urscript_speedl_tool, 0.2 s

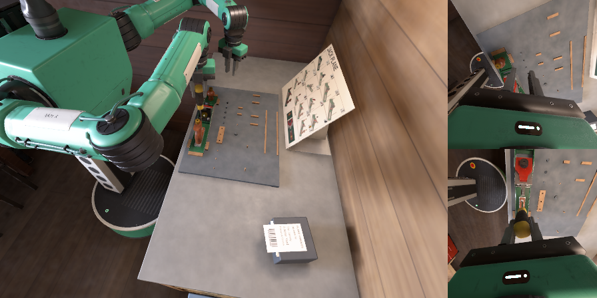R -67 488 602, 0 100 0, 100 0 8, 28. L 53 522 800, 0 100 0, 78 0 -62, 27. Base. Camera 716, 3 81 59, 100 -4 0

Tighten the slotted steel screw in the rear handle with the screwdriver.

speedl(in_tool([-0.001, 0.009, -0.001, 0.01, 0.01, -1.97]), a=5) # right
rq_move(255) # right
speedl(in_tool([0.000, 0.000, 0.000, 0.00, 0.00, 0.00]), a=5) # left
rq_move(193) # left
set_base([0.000, 0.000, 0.00])
